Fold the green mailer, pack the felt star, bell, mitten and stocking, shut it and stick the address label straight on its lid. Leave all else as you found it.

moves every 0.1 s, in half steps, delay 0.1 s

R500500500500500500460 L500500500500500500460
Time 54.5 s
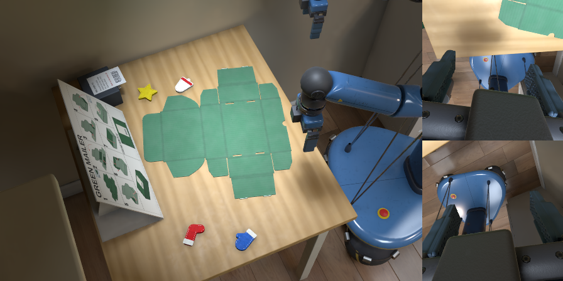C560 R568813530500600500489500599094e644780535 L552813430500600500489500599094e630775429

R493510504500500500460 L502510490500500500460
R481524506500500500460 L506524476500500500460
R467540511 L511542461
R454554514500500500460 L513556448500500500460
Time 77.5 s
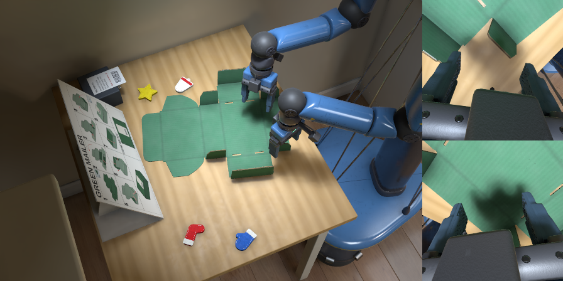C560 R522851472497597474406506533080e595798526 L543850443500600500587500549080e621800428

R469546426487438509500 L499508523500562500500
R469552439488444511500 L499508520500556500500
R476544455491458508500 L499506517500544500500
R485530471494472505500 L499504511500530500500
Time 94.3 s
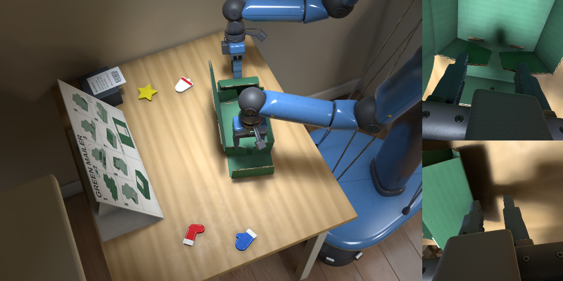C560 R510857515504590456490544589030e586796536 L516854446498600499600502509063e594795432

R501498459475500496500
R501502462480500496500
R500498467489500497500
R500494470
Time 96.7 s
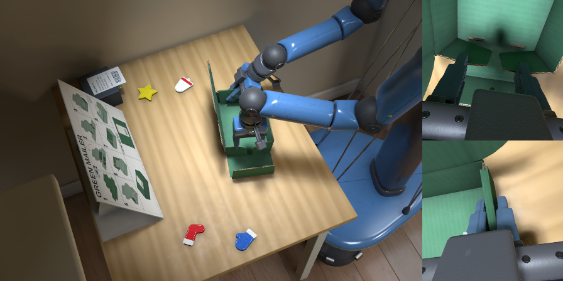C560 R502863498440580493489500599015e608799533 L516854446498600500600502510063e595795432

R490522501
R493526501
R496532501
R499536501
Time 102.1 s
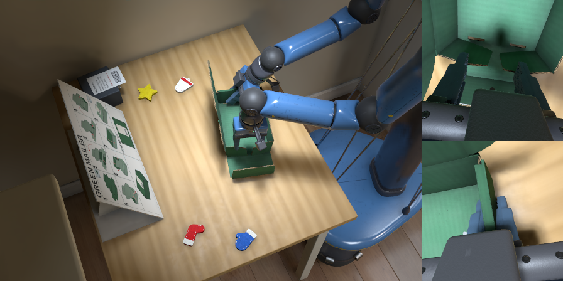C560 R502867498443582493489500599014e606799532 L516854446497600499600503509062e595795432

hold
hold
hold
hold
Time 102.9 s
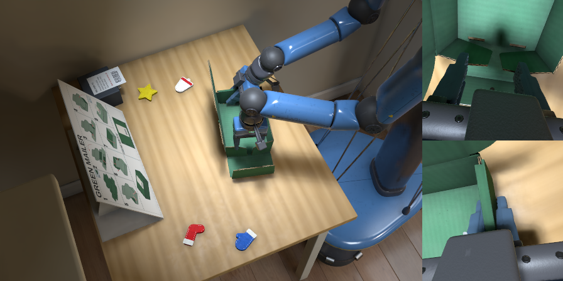C560 R502867498443582493489500599014e606799532 L516854446497600499600503509062e595795432

hold
R500534503
R496518501
R493506501
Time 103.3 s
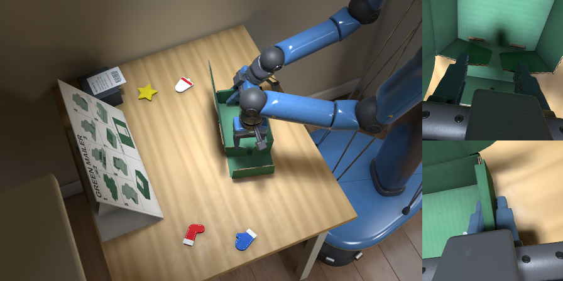C560 R502867498443582494489500599014e606799532 L516854446498600499600502509062e595795432

R492496500500500508510
R492490500
R492488500 L504526499
R492492500 L504526499
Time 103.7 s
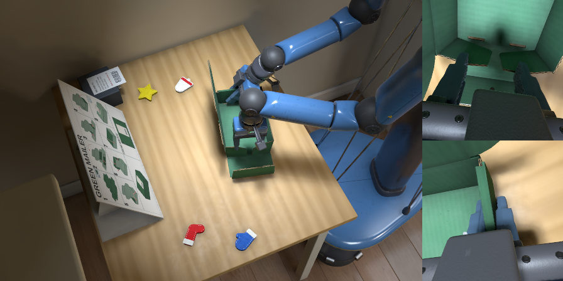C560 R502865498441581494489500599018e607800533 L516854445498600500600502510063e595795432

L504526499500502494487
R496502501499502501492
L501526499500500497500
hold
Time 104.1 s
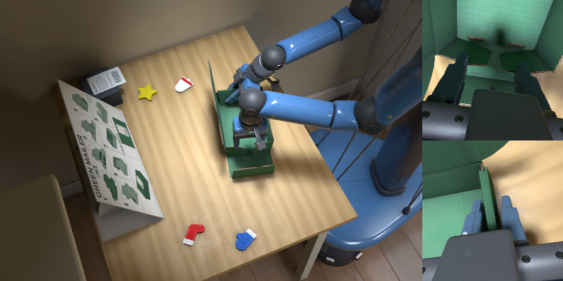C560 R502864498440580494490500599024e608799533 L516854445498600499600502509062e595795432

hold
L500522500501500499500
hold
hold
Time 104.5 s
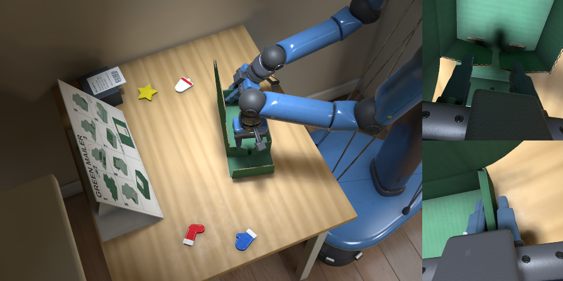C560 R502864498440579494490500599017e608799533 L516855446498600500600502509050e595795432

hold
hold
R492504500501496499495
R487504498501494499500
R489504499
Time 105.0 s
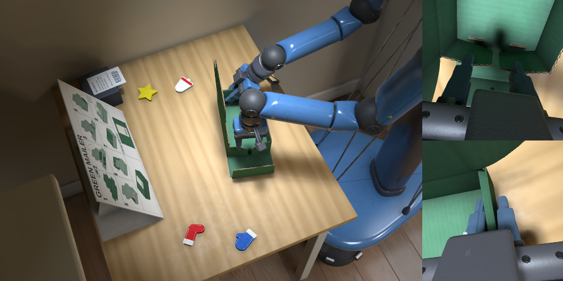C560 R501864498440580493488500599014e607799533 L516855446498600500600502509049e595795432

R494506500
R494508500
R496510498500500500497
R497514500
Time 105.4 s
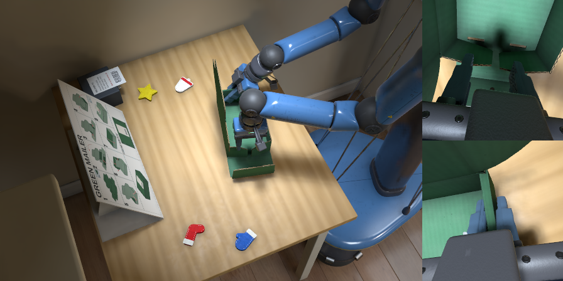C560 R500864498440580492487500599014e607799533 L516855446497600500600503509050e595795432

R497520500
R500528500
R501532501
R504536502
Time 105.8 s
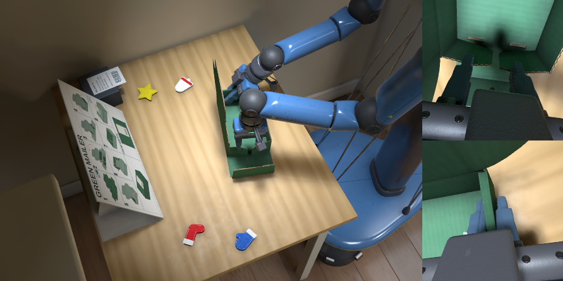C560 R500866498440580493487500599014e606799532 L516855446497600500600503509050e595795432

R504542502
R505542503
R505542503
hold
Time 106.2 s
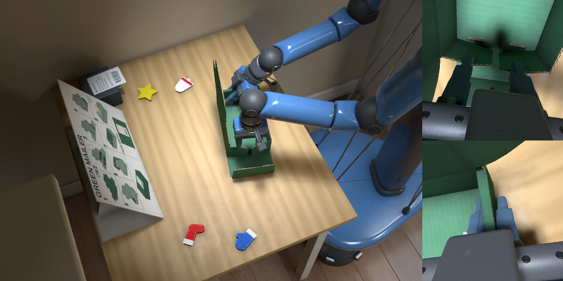C560 R501867498442581493487500599014e605799532 L516855446497600500600503509049e595795432

hold
hold
R500526503 L501502499500500497500
R499516501 L503486500500498500481
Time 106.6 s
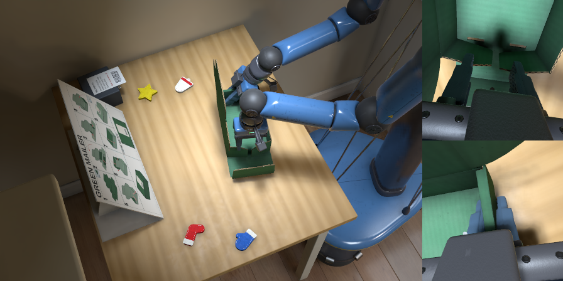C560 R501867498443582492487500599014e605799532 L516854446498600500600502510050e596796432

R497514503 L510474502500484500500
L521468500501470499500
L524474484501456499500
L518484463501446499500
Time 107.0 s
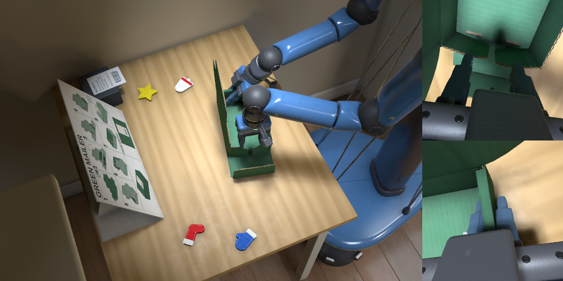C560 R501867498443581492487500599014e605799532 L520848444497600500595503531035e600797431

R499514501 L515494444503442497500
L509500435503438497500
L510504430502438496500
L508504428500438497500
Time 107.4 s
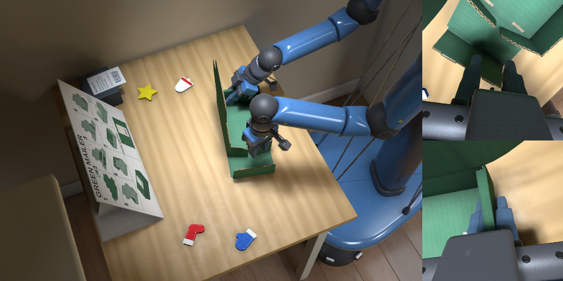C560 R501867498442581492487500599014e606799532 L523847432499600501575500566030e603797428

L507506432501438499500
L505512439501438499500
L497526454501438499500
L492540473501440499500
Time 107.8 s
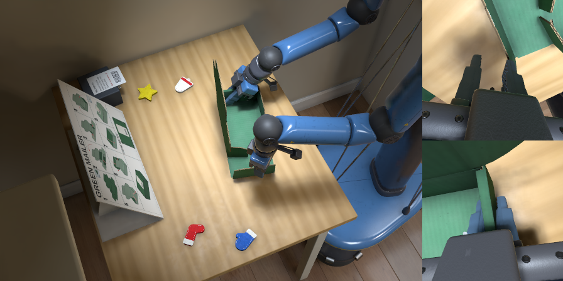C560 R501867498442581492487500599014e606799532 L525849418499600502535498594030e604798425

L486548491501444499500
L486550502501450499500
L487542506501462499500
L490532506501474499500
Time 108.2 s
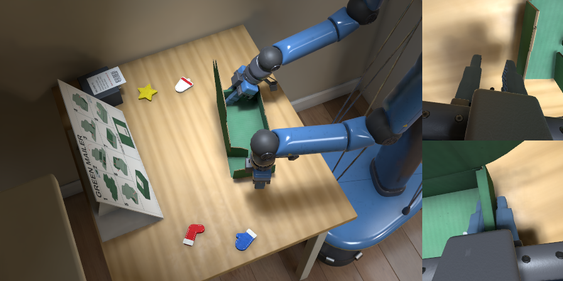C560 R501867498442581492487500599014e606799532 L522860417499600503492497600030e601797425

L494516503500486500500
L497504500
hold
hold
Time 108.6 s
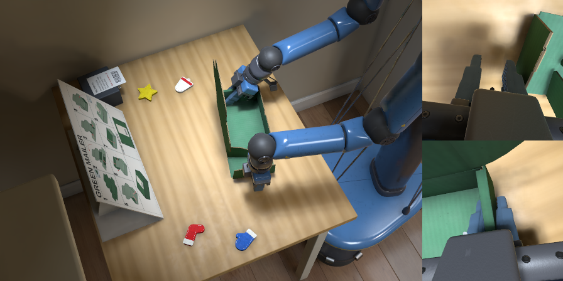C560 R501867498442581492487500599014e606799532 L521862417499600503486497599030e601797425

hold
L497502500
L494502500
L494502500
L496502501
hold
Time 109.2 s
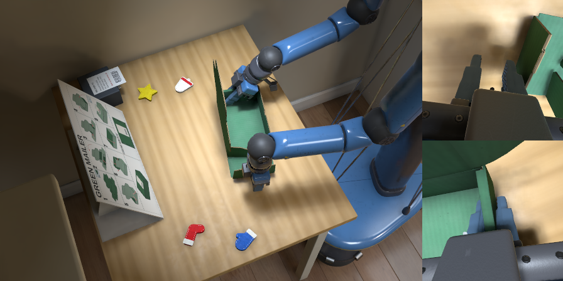C560 R501867498442581492487500599014e606799532 L521863417499600503486497599030e600797425

hold
L498522504501500499500
L500540508504500499500
L498538513
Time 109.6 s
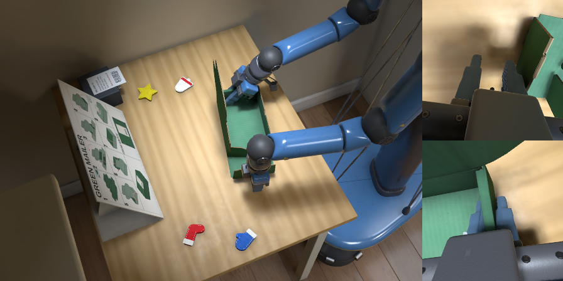C560 R501867498442581492487500599014e606799532 L521867418500600505486495599030e599797425

L496526514
L496514517
L495504518
L496496514503500500500
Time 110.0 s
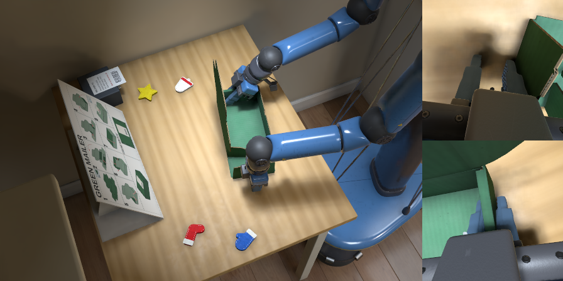C560 R501867498442581492487500599014e606799532 L520870421500600505486495599029e598796425

L497490508507500502500
L498484507510500502500
L498480510515500502500
L495476515521500503500
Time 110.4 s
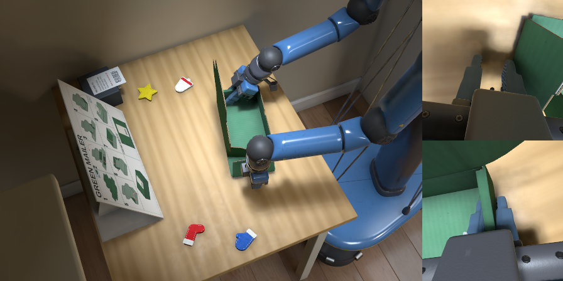C560 R501867498442581492487500599014e606799532 L520867422498599512486488598029e599797425

L496476520524500503500
L496474525525500504500
L495474531527500503500
L494476535530502503500
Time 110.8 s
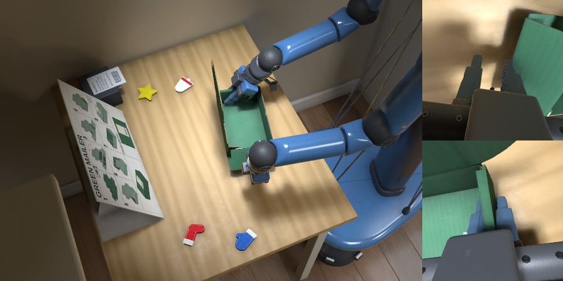C560 R501867498442581492487500599014e606799532 L519860427496595532487468594029e600797423

L493482541530500503500
L493486544528500504500
L493492544527500503500
L493498541524500503500
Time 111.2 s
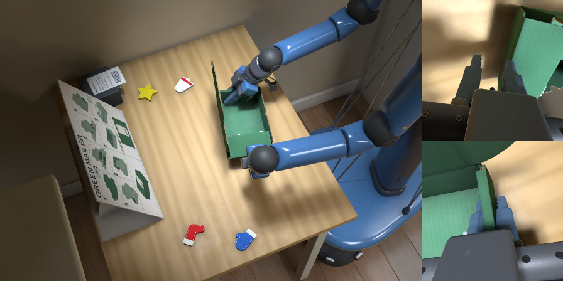C560 R501867498442581493487500599014e606799532 L518856434493587549488451586030e600797423

L494500535521500503500
L495498531511500501500
L496492528
L495494531
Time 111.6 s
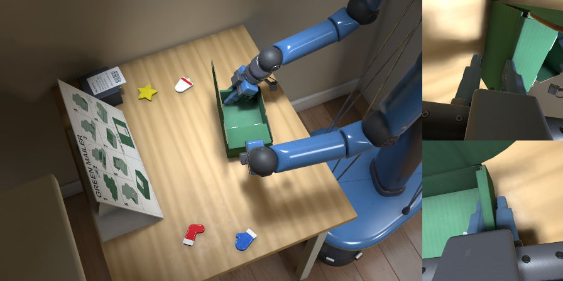C560 R501867498442581493487500599014e606799532 L518854441492582557489443581030e600797423

L494498532
L494502535
L492506539499500499500
L493512525482500498500
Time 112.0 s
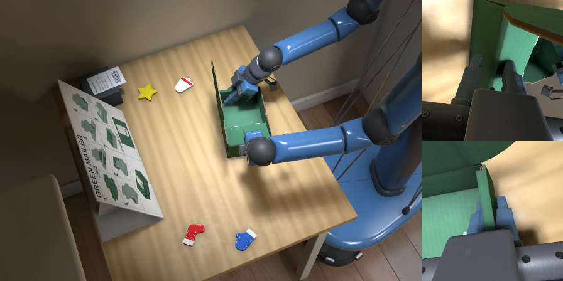C560 R501867498442581492487500599014e606799532 L517854448493583556488444582030e600797425

L495512510463500495500
L498516504454500493497
L497520503452500494500
L490524501453498510500
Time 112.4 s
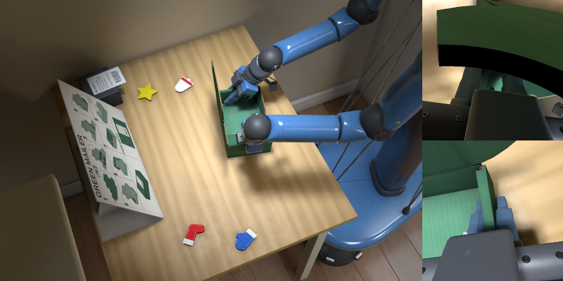C560 R501867498442581493487500599014e606799532 L516857449496596526487473595028e598796429

L482528500456496529500
L476530497464494540500
L469526495470494548491
L465520491481496551500
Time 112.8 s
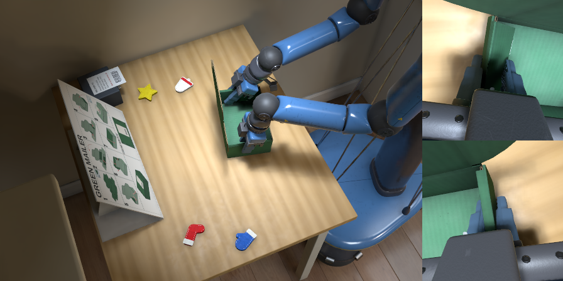C560 R501867498442581493487500599014e605799532 L512862448469595496486499599024e607798431

L464516492491500551490
L469516490495500539500
L478516490497498527490
L484516491496498514500
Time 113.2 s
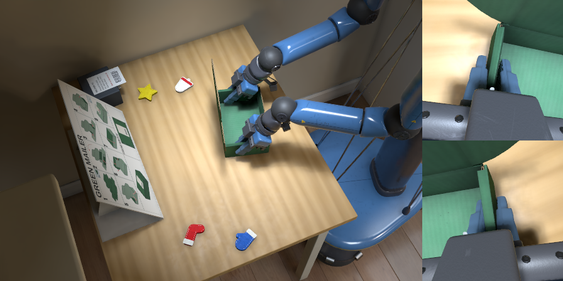C560 R501867498442581494489500599014e605799532 L508863447441581493487499599014e616799429

L489516494497498505496
L489518494
L490520495
L492524494
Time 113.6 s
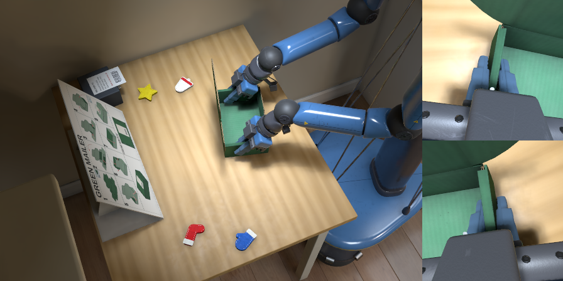C560 R501867498442581494489500599014e605799532 L507863446440580493487499599015e617799429

L495528494
L497532494
L500536494
L503538495
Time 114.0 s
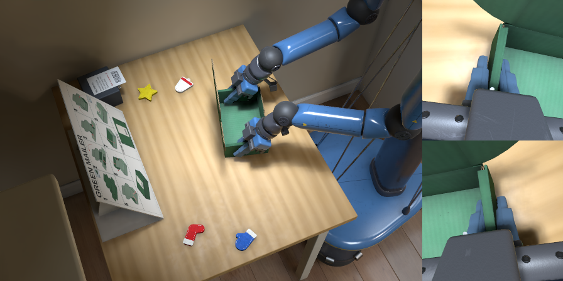C560 R501867498442581494489500599014e605799532 L507866446440580493487499599015e616799429

L505540493
L505542493
L505542493
hold
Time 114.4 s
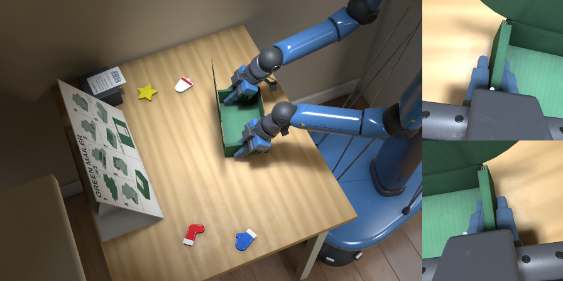C560 R501867498442581494489500599014e605799532 L507867446443582493486499599014e615799430

hold
hold
R499510499500498503530 L500518497500500503530
R499504499500500500500 L499504499500500500500
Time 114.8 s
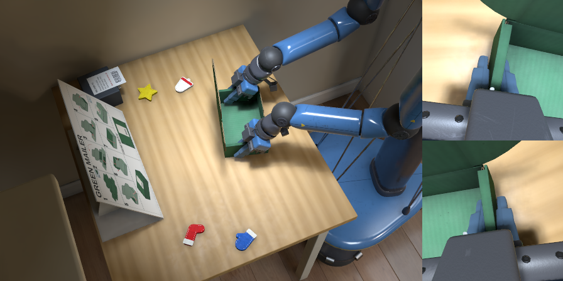C560 R501867498442582494489499599014e605799532 L508868446444583493487499599014e614799430

R499502499 L497500500
R499498499 L496494501
R500480500 L499478499
R500458500 L500452494500498503540
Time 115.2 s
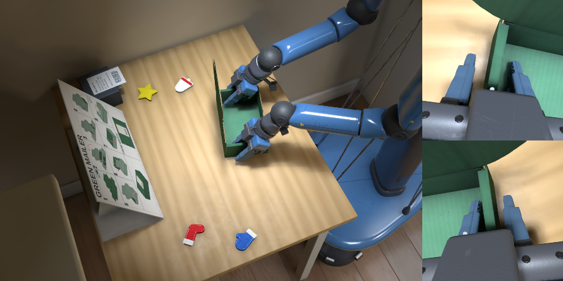C560 R501865498442581494489500599043e606800532 L507865446443582493487499599044e616799429

R504436504 L509430484501496499500
R513424515 L522424467502494496500
R535434539499504496500 L541448434505486490500
R557454564498506491500 L559482407509476484500
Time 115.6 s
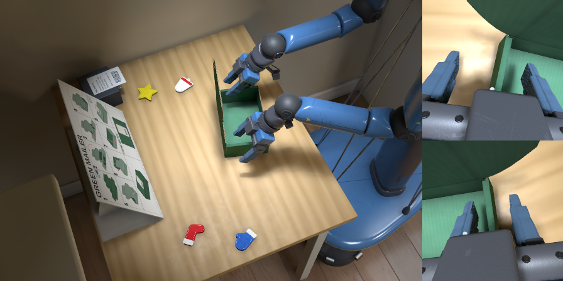C560 R506849504444582494490501600044e612800535 L514850435449585491478497598084e622800428

R568470576498506491500 L567500398512474481500
R571478579496508493500 L570504395511474479500
R564484572497508494500 L570506395510474481500
R556488563499506493500 L570508395510474481500
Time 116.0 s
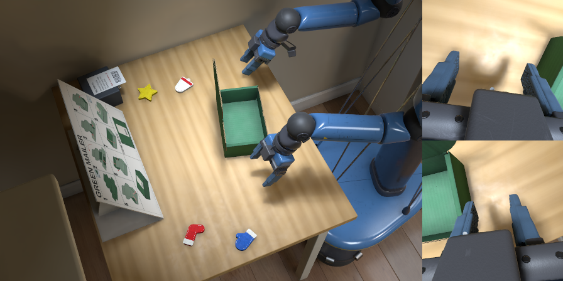C560 R519844519447585494495503600044e628798538 L527851415462592490461494592084e629799428

R543492548500504494500 L568506393510474481500
R529494533500504497500 L568506393510474481500
R515498516 L568506396508474479500
R505502506 L568506396508474479500
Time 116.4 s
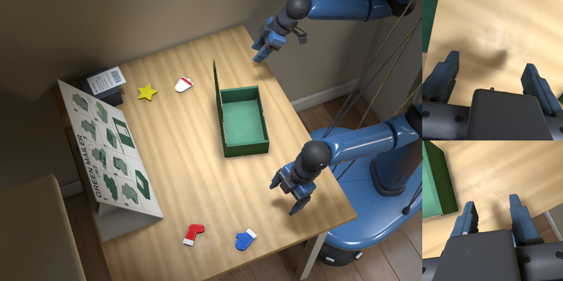C560 R526843527449586495497504600044e635797537 L542852392477597492443494582084e628799430

L570506395511474479500
L568504396511474479500
R499500499 L564502403508476482500
L557502414507478483500
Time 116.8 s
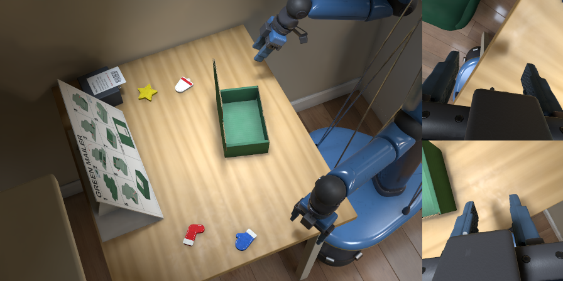C560 R526843527449586495497504600044e635797537 L559852368493600497427497568084e621800426

L546502432506482486500
L534502451503488489500
L517502474502494493500
hold
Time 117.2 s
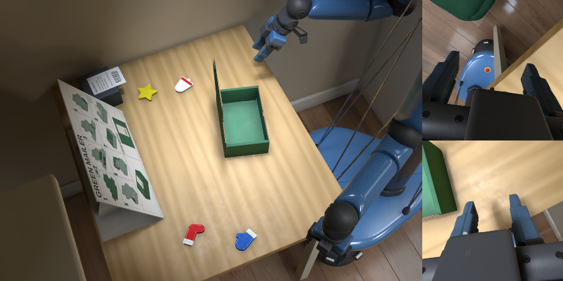C560 R526843527450586495498504600044e635797537 L564852359500600500422500562084e616799420

hold
hold
hold
L501500499
R504498502
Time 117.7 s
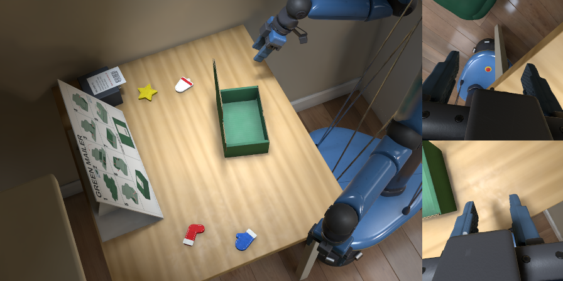C560 R526843527449586495498504600044e635797537 L564853359500600500422500562084e616799420

R504496502 L503500500
R501498501
hold
hold
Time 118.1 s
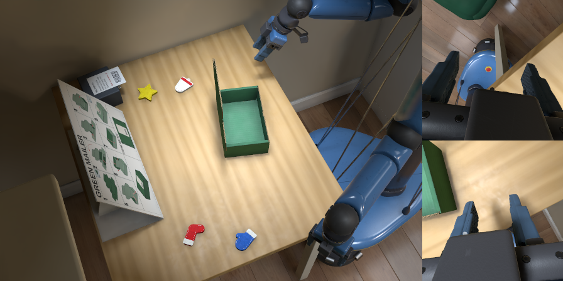C560 R527842527450586495498504600044e636796537 L565853359500600500422500562084e616799420

hold
B502499500
B508496500
B515492500
B522489500
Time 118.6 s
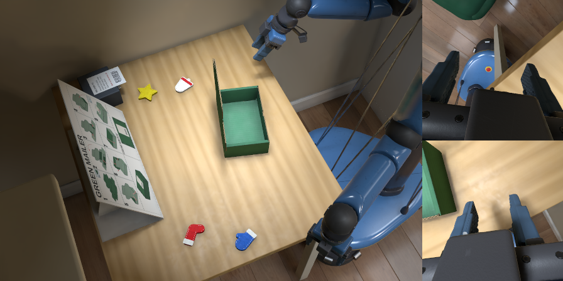C560 R523842529449586496498504600044e632796538 L561852361500600500422499562084e613799422

B527486500
L494500503 B532484500
B535482500
B538481501
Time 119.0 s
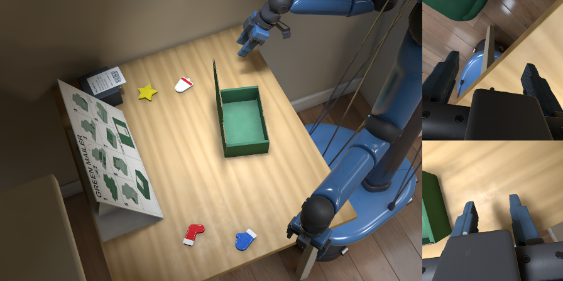C560 R507842535449586495498504600044e618796544 L545853367500600500422500562084e598799427

B539480501
B538480500
B537481500
B534483500
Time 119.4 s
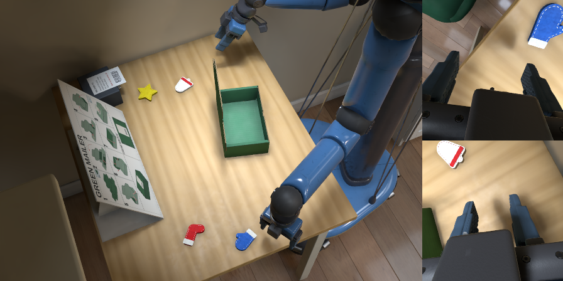C560 R491843541450586495497504600044e600796551 L529853373500600500422500562084e580799434

B530485500
R503498497500500500500 B525487500
B520490500
B514493500
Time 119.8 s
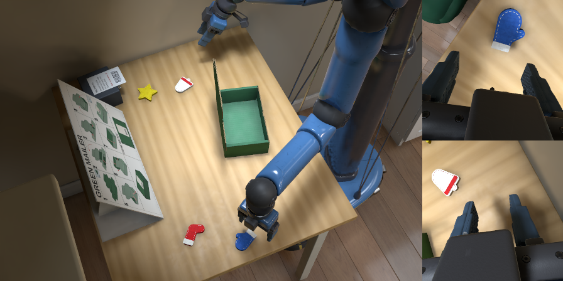C560 R477843546450586495497504600044e588797556 L516853379500600500422500562084e568799439

B507496500
hold
hold
hold
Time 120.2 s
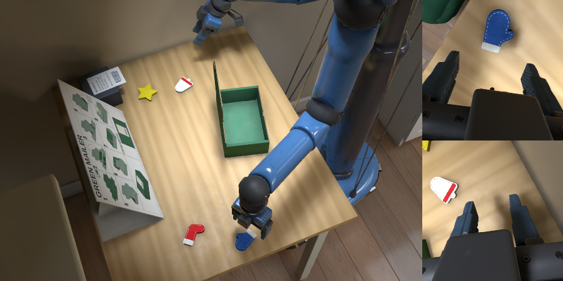C560 R477843547450586495497504600044e586797557 L515853379500600500422500562084e566799440

hold
R499500501
hold
hold
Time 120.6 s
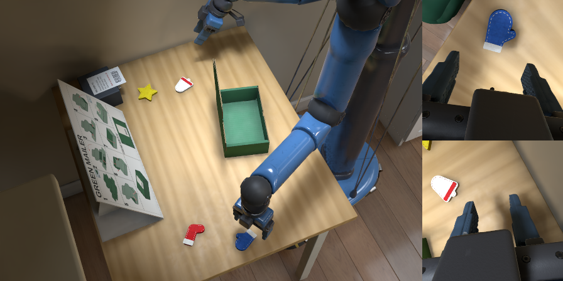C560 R477842547450586495497504600044e586796557 L515853379500600500422500562084e566799440

hold
hold
R498504489503490495540 L500500500
R491508475506478489540 L497500503
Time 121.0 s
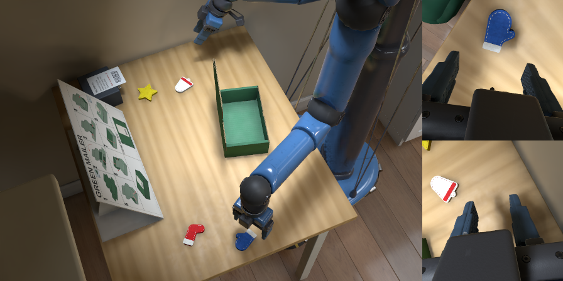C560 R477843546451587495494503600044e585797557 L515853379500600500422500562084e566799440

R486514464509468484540 L496498504
R485518457513462478540
R484518452516456475540 L499500501
R483518448516452473533
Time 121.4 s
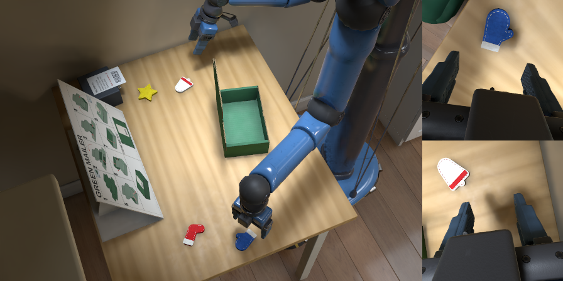C560 R473847535470595492462496592077e571799556 L514852380500600500422500562084e566799440

R485520447516450473500
R484518450516450473500
R486516454514456474500
R487514461513462478500
